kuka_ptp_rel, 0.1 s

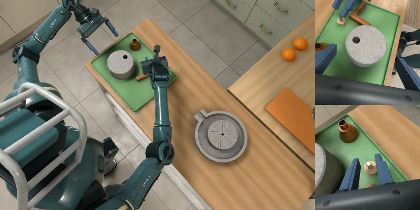R joints 62 -15 -64 53 -120 49 -16, 539 262 953, 26 70 -66, 94 -34 1, 28. L joints 6 62 19 98 -74 99 -62, 396 391 1039, 20 -67 -71, -96 -28 0, 110. Torso joints 422. Base. Camera 233 -226 1971, 19 26 -95, 82 -57 1

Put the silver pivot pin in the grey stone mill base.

R: PTP_REL {A1 -0.41, A2 -0.61, A3 -0.13, A4 -1.58, A5 0.32, A6 -0.95, A7 -1.14}
